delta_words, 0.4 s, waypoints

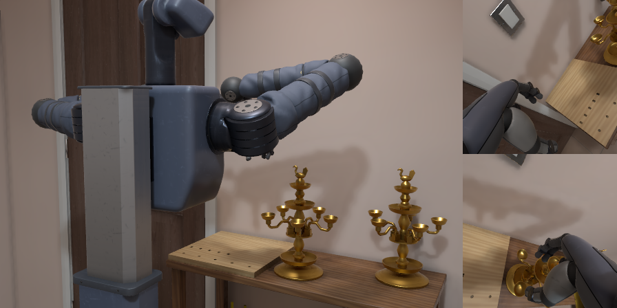R 79 170 1432, 0 100 0, 79 0 61, 52, tips 15 13 125, 24 80 126, 6 81 125, -10 40 66, -22 39 59. L -174 186 1587, 0 100 0, -84 0 -55, 77, tips 15 -1 124, 24 -92 125, 6 -92 125, -10 -40 66, -21 -39 60. Base. Camera 529, 0 12 99, 100 0 0

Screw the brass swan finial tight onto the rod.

done
